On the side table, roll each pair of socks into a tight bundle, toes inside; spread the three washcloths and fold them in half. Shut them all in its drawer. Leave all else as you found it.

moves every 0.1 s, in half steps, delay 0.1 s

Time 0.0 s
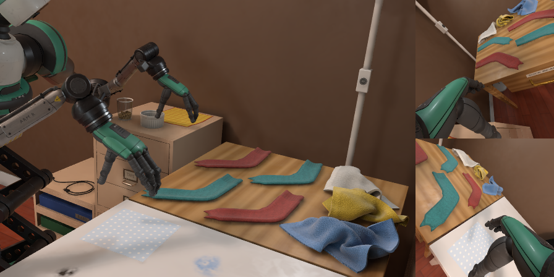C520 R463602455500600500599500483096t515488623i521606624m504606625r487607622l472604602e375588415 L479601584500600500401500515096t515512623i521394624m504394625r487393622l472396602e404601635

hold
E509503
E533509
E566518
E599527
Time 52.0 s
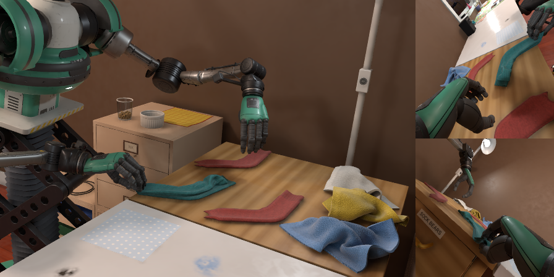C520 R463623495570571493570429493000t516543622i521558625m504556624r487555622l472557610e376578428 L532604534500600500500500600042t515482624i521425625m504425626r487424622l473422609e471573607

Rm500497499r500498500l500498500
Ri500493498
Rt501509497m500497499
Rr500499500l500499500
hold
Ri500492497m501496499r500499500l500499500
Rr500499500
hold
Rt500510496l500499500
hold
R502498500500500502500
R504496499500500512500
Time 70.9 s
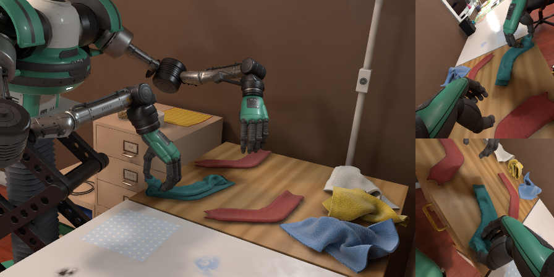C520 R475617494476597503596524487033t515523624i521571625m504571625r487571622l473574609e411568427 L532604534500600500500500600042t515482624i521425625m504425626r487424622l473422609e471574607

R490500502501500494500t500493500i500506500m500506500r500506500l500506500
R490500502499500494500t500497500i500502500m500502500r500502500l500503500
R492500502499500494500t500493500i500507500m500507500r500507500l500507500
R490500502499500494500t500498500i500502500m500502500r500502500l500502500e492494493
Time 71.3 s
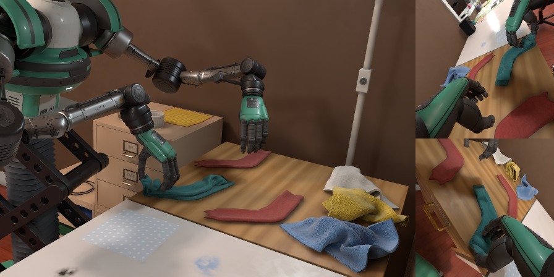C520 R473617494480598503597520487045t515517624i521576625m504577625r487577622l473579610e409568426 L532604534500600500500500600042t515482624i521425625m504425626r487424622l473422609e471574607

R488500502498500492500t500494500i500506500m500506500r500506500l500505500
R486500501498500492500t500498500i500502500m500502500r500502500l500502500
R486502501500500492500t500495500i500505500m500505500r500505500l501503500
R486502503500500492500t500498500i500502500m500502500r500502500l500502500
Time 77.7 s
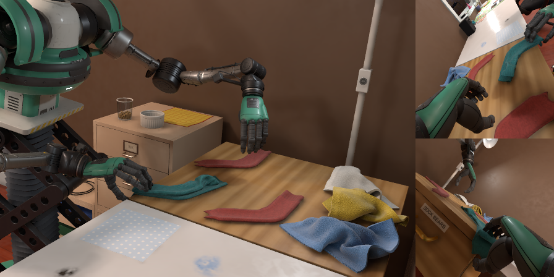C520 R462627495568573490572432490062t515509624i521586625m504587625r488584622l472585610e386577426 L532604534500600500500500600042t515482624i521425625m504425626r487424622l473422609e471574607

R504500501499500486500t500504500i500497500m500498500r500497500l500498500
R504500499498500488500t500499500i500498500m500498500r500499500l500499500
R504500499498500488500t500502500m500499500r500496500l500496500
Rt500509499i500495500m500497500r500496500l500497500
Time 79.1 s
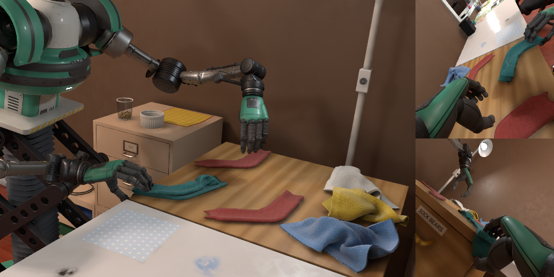C520 R464627495574567490566425491056t515511624i521583625m504582625r488583622l472586609e386579428 L532604534500600500500500600042t515482624i521425625m504425626r487424622l473422609e471574607

R502498502501500506500t500498500i500502500r500502500
R502498500502500508500t500499500i500501500m500501500r500501500l501500500
R504498499499500506500l500499500
R508496498499500506500t500501500r500498500l500498500
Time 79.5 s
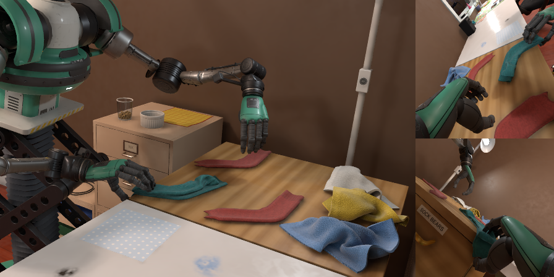C520 R464627495571570490569428490060t515509624i521585625m504584625r488585622l472587609e386579427 L532604534500600500500500600042t515482624i521425625m504425626r487424622l473422609e471574607

R508496500501500506500t500506500i500497500m500499500r500494500l500495500
R508496498501500506500t500502500m500498500r500498500l500499500
R508496498501500506500t500504500r500496500l500496500
R508494498501500506500t500499500r500502500l500502500
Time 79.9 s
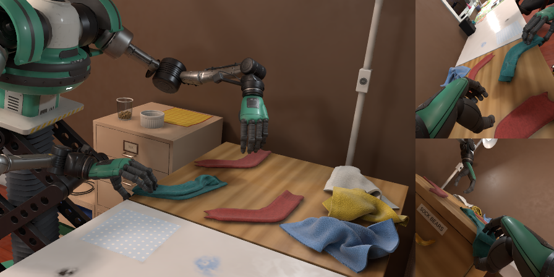C520 R466627494567573491573432490055t515513624i521582625m504583625r488581622l472583609e387578427 L532604534500600500500500600042t515482624i521425625m504425626r487424622l473422609e471574607

Rm500499500
hold
hold
R498500500501500506500t500498500i500502500m500501500r500502500l500501500
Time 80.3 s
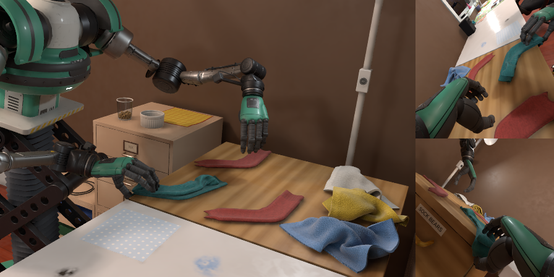C520 R467626494566575491574434490055t515512624i521582625m504582625r488582622l472585609e387577426 L532604534500600500500500600042t515482624i521425625m504425626r487424622l473422609e471574607

R496500503500500510500t500497500i500503500m500502500l500502500
R496498503500500512500t500497500m500503500r500502500l500502500
R496498503502500512500i500502500r500502500l500502500
R496500501502500512500t500497500i500502500m500502500r500503500l500502500e507492494
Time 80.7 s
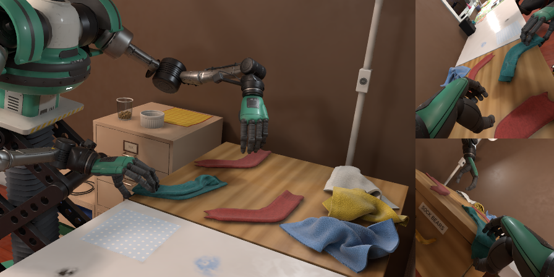C520 R466626495561579491578438489059t515510624i521584625m504584625r488584622l472587609e387577426 L532604534500600500500500600042t515482624i521425625m504425626r487424622l473422609e471574607

R496500501500500512500t500498500
Rm500501500
hold
hold
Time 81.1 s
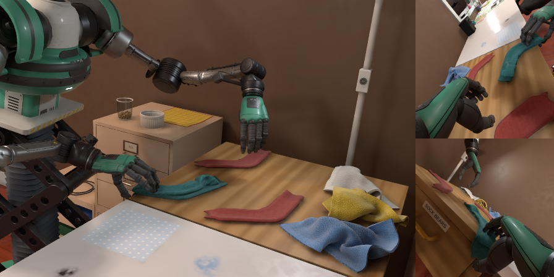C520 R465627495555583492582444489064t515508624i521586625m504586625r488587622l472589609e388576425 L532604534500600500500500600042t515482624i521425625m504425626r487424622l473422609e471574607

R502498500501500504500t500499500i500501500m500501500r500501500l500501500
R506498501502500508500t500498500i500502500m500502500r500502500
R508498500502500508500m500502500l500502500
R508498498502500508500t500498500i500502500m500502500r500502500
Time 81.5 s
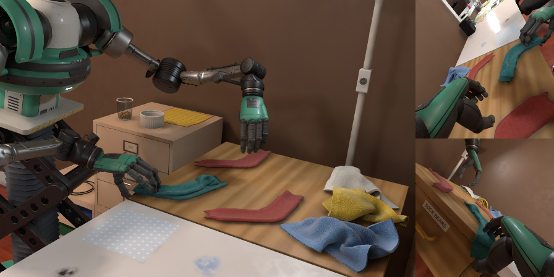C520 R466626495552585493585448488067t515506624i521588625m504588625r487589622l472590609e389575425 L532604534500600500500500600042t515482624i521425625m504425626r487424622l473422609e471574607

R508496498502500508500t500498500i500502500m500502500l500502499
R510496498500500508500t500497500i500502500m500503500r500502500l500503499
R510498500500500508500i500502500
R508498500502500508500t500498500i500502500m500502500r500502500l500504499
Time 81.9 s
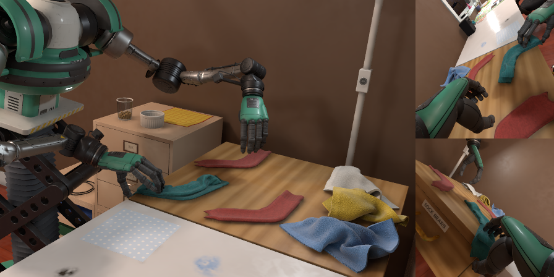C520 R468626495546588493588453488072t515504624i521590625m504591625r487591622l472591609e391574425 L532604534500600500500500600042t515482624i521425625m504425626r487424622l473422609e471574607

R508496498502500508500t500498500r500502500
R508496498502500508500
hold
hold
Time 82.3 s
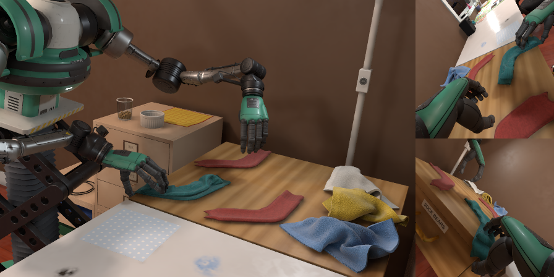C520 R469626495542591494590458488074t515502624i521591625m504591625r487592622l473592608e392574424 L532604534500600500500500600042t515482624i521425625m504425626r487424622l473422609e471574607

R500500500
hold
Rt500502500i500498500m500498500r500498500l499500500
R502498500500500502500t501505500i500497500r500493500l500496501
R504498499501500504500t500502500m500498500r500499500l500499500
R504496499t500503500r500496500l500498500
R504496499499500504500t500508500i500495500m500497500r500495500l499499499
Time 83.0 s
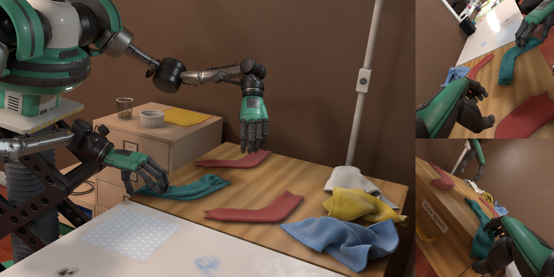C520 R470626494541591495590459487070t515505624i521589625m504590625r487588622l473586610e392574424 L532604534500600500500500600042t515482624i521425625m504425626r487424622l473422609e471574607

R504496499t500501500i500499500m500500501r500497500l499502499
R506496499501500504500t500505500i500496500m500498500r500496500l499500499
R504496499502500508500t500500499i500498500m500498500r500500499l499505498
R504494499500500512500t500503500m500499500r500497500l499501498
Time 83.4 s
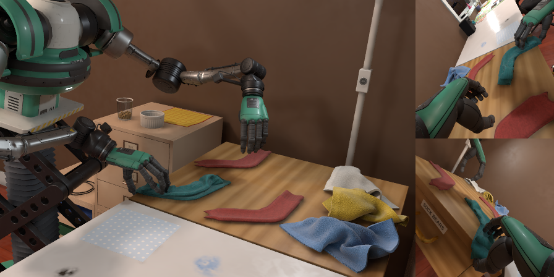C520 R471625494538593495592462487062t515510624i521586625m504588625r487584622l473582611e393573424 L532604534500600500500500600042t515482624i521425625m504425626r487424622l473422609e471574607

R504494499500500512500t500508500i500495500m500497500r500497500l499500498
R504494499502500512500t500502500i500496500m500495500r500498500l500502499
R500496500501500506500m500495500l500501499
R496498501500500498500t500502500m500499500r500497500l500497500
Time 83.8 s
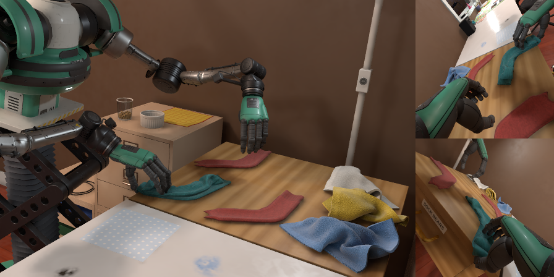C520 R471624494530595496594470487054t515514624i521582625m504585625r487581622l473583609e395572424 L532604534500600500500500600042t515482624i521425625m504425626r487424622l473422609e471574607

R492500502499500494500t500509500i500496500m500499500
R492500502499500494500t501512499i500494500m500499500r500497500l500497500
R494500501501500494500t500501500i500496500m500495500r500498500l500498500
R496498501501500494500t500496500i500496500m500495500r500497500l500497500
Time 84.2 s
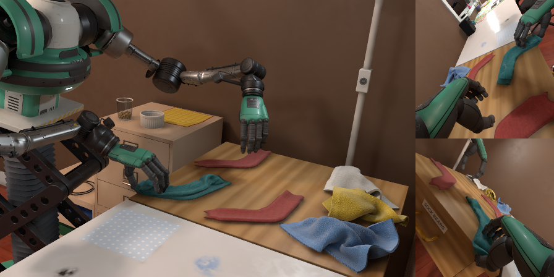C520 R470624494533594495594467487046t515519624i521578625m504583625r488579622l473580609e394572424 L532604534500600500500500600042t515482624i521425625m504425626r487424622l473422609e471574607

R494500499499500494500m500495500
R492500500499500496500i500496500m500495500r500496500l500496500
R494500501499500496500m500495500
R494500501499500494500t500505500m500499500r500495500l500496500
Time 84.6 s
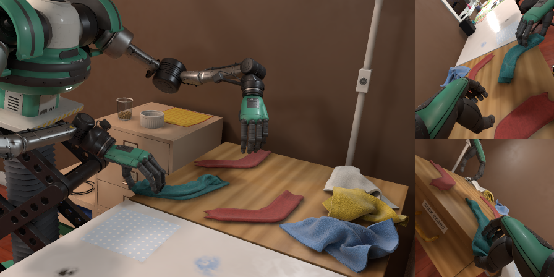C520 R469623494537593495592463487044t515516624i521574625m504576625r488574622l472576609e392573424 L532604534500600500500500600042t515482624i521425625m504425626r487424622l473422609e471574607

R494500501499500494500t500502500i500498500m500498500r500498500l500499500
R494500501499500494500t500505500i500498500m500496500l500499500
Rt500501500i500499500m500499500r500499500l500499500
Rt500507499i500496499m500498499r500496500l500495500
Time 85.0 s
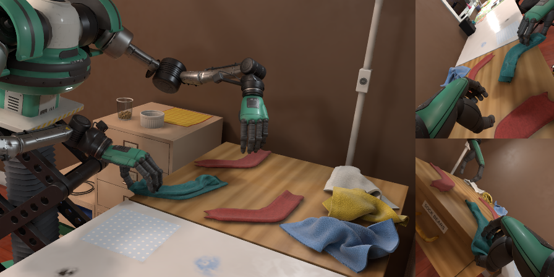C520 R468623495541591494590459488038t515519624i521571625m504573626r488572622l472574609e391573424 L532604534500600500500500600042t515482624i521425625m504425626r487424622l473422609e471574607

Rt500502500i500499500m500498500r500499500l500499500
Rt500503500i500499500m500498500r500498500l500498500
Rt500508499i500496500m500497500r500496500l500497500
Rt500500501i500501500m500499500r500502500l500502500
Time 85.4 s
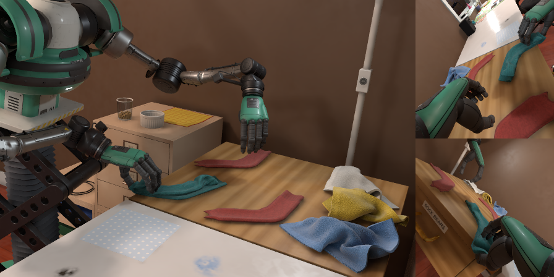C520 R468623495541591494590459488033t515523624i521570625m504571625r488569622l472571609e391573424 L532604534500600500500500600042t515482624i521425625m504425626r487424622l473422609e471574607

hold
Rt500496501
hold
hold
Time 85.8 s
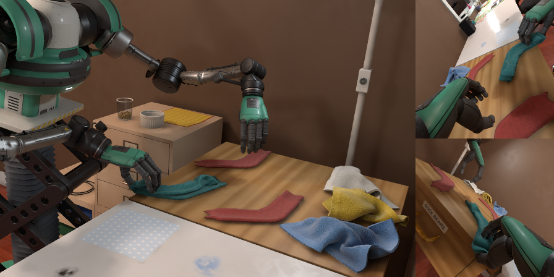C520 R468623495541591494590459488033t515523625i521571625m504571625r488571622l472573609e391573424 L532604534500600500500500600042t515482624i521425625m504425626r487424622l473422609e471574607

R498498500501500494500m500501500r500501500l500501500
R496496499499500486500e498498498
R496494499496500482500t500499500i500501500
R496494501496500482500
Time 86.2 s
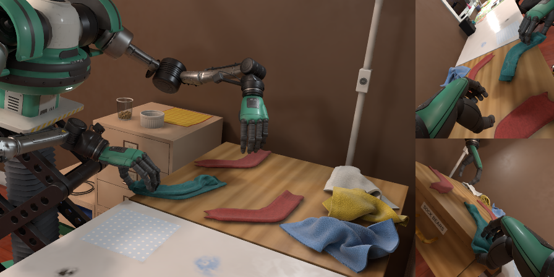C520 R468623494548587493587451488034t515522625i521571625m504572625r487572622l472574609e390573424 L532604534500600500500500600042t515482624i521425625m504425626r487424622l473422609e471574607

R494494501498500482500t500498500i500501500m500501500r500501500l500501500
R494494501498500482500t500501500i500499500m500499500r500499500l500499500
R496496499499500484500m500499500r500499500l500499500
R494498501499500486500t500502500
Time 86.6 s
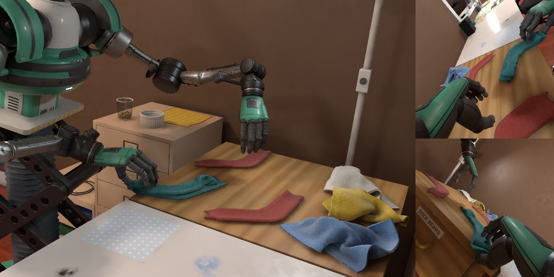C520 R467621495558581492580442489035t515522625i521571625m504572625r487572622l472574609e389574424 L532604534500600500500500600042t515482624i521425625m504425626r487424622l473422609e471574607

R494498501500500488500t500504499m500499500r500495500l500495500
R492498502498500488500t500502500r500497500l500497500
R492498502497500486500t500502500r500496500l500496500
R494498501499500486500t500505499i500497500m500498500r500497500l500497500
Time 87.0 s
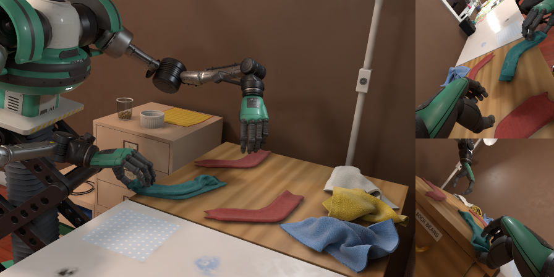C520 R466621495566574491574433490031t515525625i521571625m504570625r488568622l472570609e387576425 L532604534500600500500500600042t515482624i521425625m504425626r487424622l473422609e471574608

R494498501500500488500t500502500m500496500r500499500l501499500
R494500499498500488500t500502500i500499500m500499500r500498500l501498500
R494500501t500498500m500499500r500499500
R496500501t500503500i500496500m500495500r500497500l500497500
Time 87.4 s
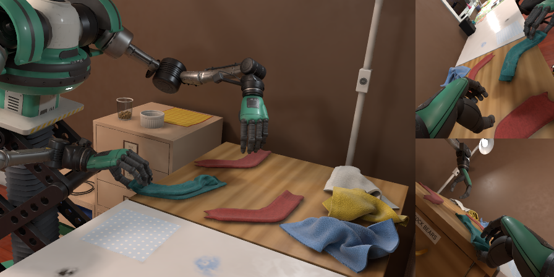C520 R465620495572569490568427491026t515528624i521568625m504568625r488566622l473568609e386577426 L532604534500600500500500600042t515482624i521425625m504425626r487424622l473422609e471574608

R498502500500500502500t500504500r500497500l500497500
R498502500501500504500i500495500m500495500r500496500l500496500
R498502500501500504500t500504500i500495500m500495500r500496500l500496500
R498502498501500504500t500504500i500495500
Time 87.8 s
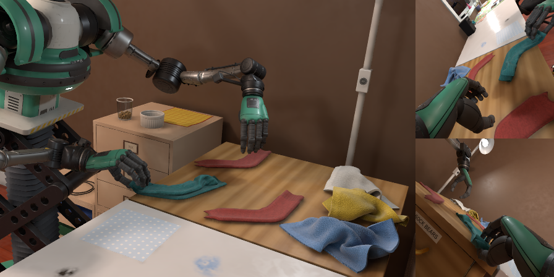C520 R464621495571570490569429490017t515531624i521564625m504562625r488562622l473563609e386577426 L532604534500600500500500600042t515482624i521425625m504425626r487424622l473422609e471574608

R498502498t500502500i500499500m500499500r500496500l500496500
R498500500t500506498i500497499m500498499r500495500l500495500
Rt499500500i499500500m500499500r500500499l500500499
Rt500503499i500498499m500498499r500497500l500497500
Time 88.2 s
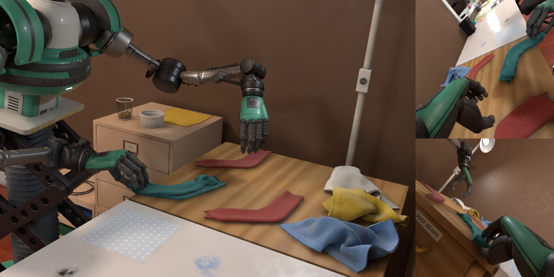C520 R464621495570571490570429490009t515535624i521560625m504559625r488557621l473559609e386577426 L532604534500600500500500600042t515482624i521425625m504425626r487424622l473422609e471574608

Rt500500501i500499500m500498500r500501500l500501500
Rt500501500i500499500m500499500r500497500l500498500
Rt500498501i500502501r500501500l500501500
Rt500499500i500499500
Rt500505498m500498499r500498500l500498500
Rt500502500i500497500m500499500r500501500l500501500
Rt500503500i500499500r500497500l500498500
Rt501507498i500497499m500498499l500498500
Rt500500501i500499500m500499500r500501500l501500500
Rt500503499i500497499m500498499r500498500l500497500
Rt500501500i500498500m500497500r500496500l500496500
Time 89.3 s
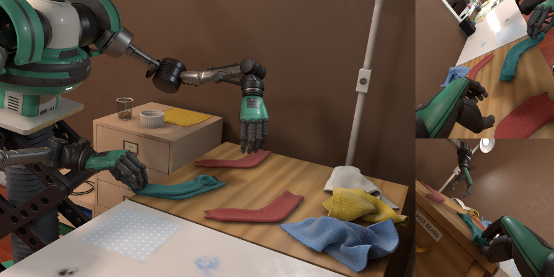C520 R464621495570571490570429490004t515538624i521558625m504557625r487554622l472556609e386577426 L532604534500600500500500600042t515482624i521425625m504425626r487424622l473422609e471574608

Rt500505500i500496500m500495500r500495500l500495500
Rt500504500m500495500r500494500l500494500
Rt500505500i500495500m500494500
Rt500502499i500494499m500493499
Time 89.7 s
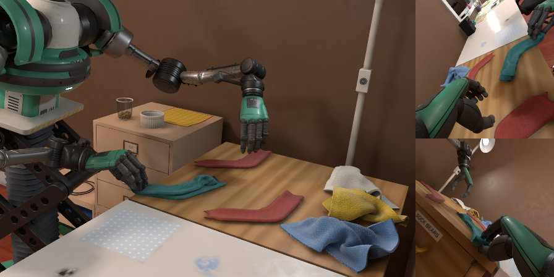C520 R464621495570571490570429490003t515537625i521556626m504555627r487549622l472550610e386577426 L532604534500600500500500600042t515482624i521425625m504425626r487424622l473422609e471574608

Ri500493499m500492498
Ri500492498m500497498
Rt500506499i499495499m500496498
Rt501513497i499496498m501495498
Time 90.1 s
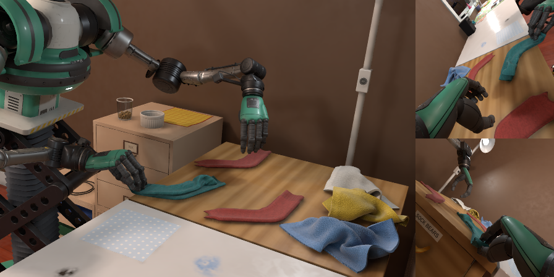C520 R464621495570571490570429490003t515534626i522552626m503552627r487547622l472548609e386577426 L532604534500600500500500600042t515482624i521425625m504425626r487424622l473422609e471574608

Rt501518494i499494497m501494497
Rt502521493i499491496m501492497
hold
hold
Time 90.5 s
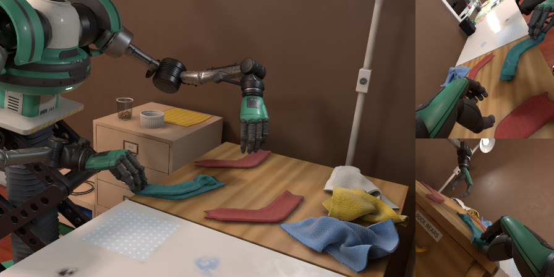C520 R464621495570571490570429490001t515537625i522553626m504553627r487547622l472548609e386577426 L532604534500600500500500600042t515482624i521425625m504425626r487424622l473422609e471574608

Rm501492496
R502500500501500506500
R504496499502500518500
R506492499503500526500
R506492499504500530500
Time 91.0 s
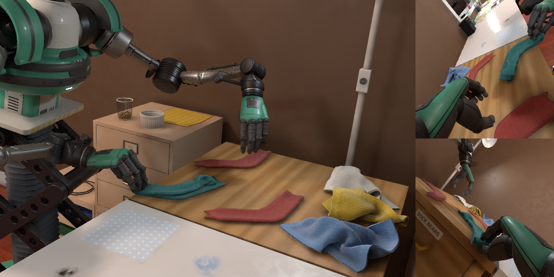C520 R464621495562578491578438489001t515537625i522553626m504553627r487547622l472548609e386575425 L532604534500600500500500600042t515482624i521425625m504425626r487424622l473422609e471574608

R506492499504500530500
R506492499504500530500
R508494498504500530500e523484493
R508494498504500530500
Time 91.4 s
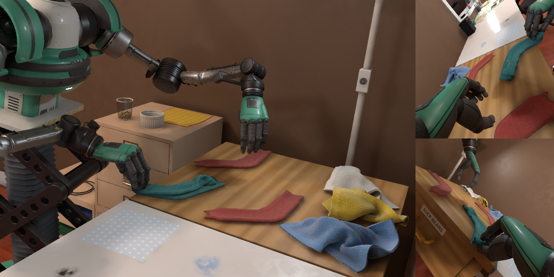C520 R465620495545589494588454488001t515537625i521553626m504552627r487547622l472548609e388573423 L532604534500600500500500600042t515482624i521425625m504425626r487424622l473422609e471574608

R508494498502500528500
R510494498502500528500
R510494498504500528500
R508494498504500528500
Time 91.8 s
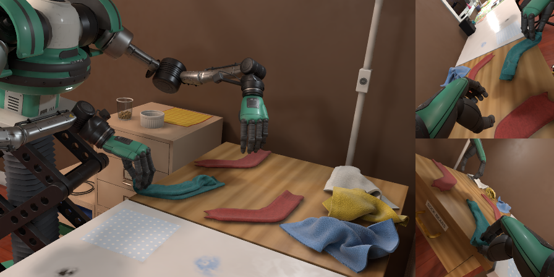C520 R466619494523597496596477487001t515537625i521553626m504552627r487547622l472548609e394570422 L532604534500600500500500600042t515482624i521425625m504425626r487424622l473422609e471574607

R508496498504500528500
R510496498504500528500
R510496500504500528500
R510496500504500528500
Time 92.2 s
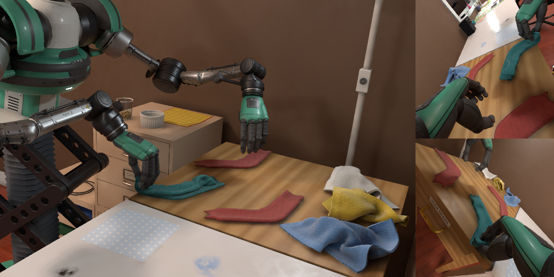C520 R468618494503600499599497486001t515537625i521553626m504552627r487547622l472548609e400569423 L532604534500600500500500600042t515482624i521425625m504425626r487424622l473422609e471574607

R510496498504500530500
R512498498505500532500e537490509
R512498498503500532500
R514498497503500532500
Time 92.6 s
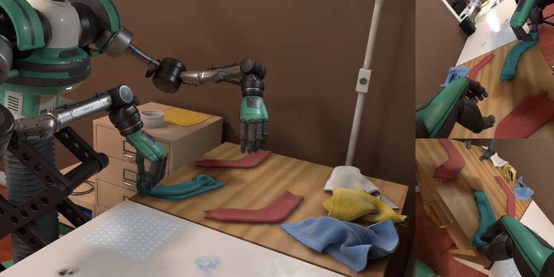C520 R469618494483598502598517487001t515537625i521553626m504552627r487547622l472548609e405568424 L532604534501600500500500600042t515482624i521425625m504425626r487424622l473422609e471574608

R514500499505500534500
R514498499505502534500
R514500497503500532500
R514500497503500532500
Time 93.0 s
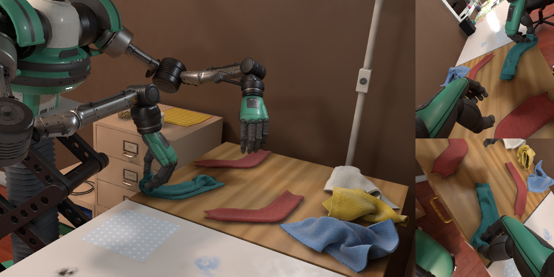C520 R471617494457590506589544487001t516537625i521553626m504552627r487547622l472548609e415568429 L532604534500600500500500600042t515482624i521425625m504425626r487424622l473422609e471574607

R512500498505500532500
R514500497505500532500
R514500497505500532500
R514500499503500534500
